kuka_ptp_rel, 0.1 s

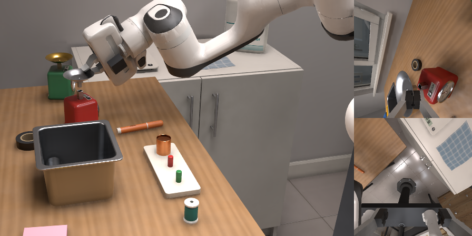R joints 15 15 5 80 -1 85 19, 667 -154 346, 0 0 -100, 0 -100 0, 80. L joints 65 57 -65 97 -16 32 18, 799 255 146, 54 68 -50, -4 -58 -82, 2. Camera 152 1243 601, 34 -83 -45, -92 -39 3

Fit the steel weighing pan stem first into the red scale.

L: PTP_REL {A1 0.20, A2 0.51, A3 -0.23, A4 0.19, A5 -0.05, A6 -0.45, A7 0.71}
L: GRIP(0.4)
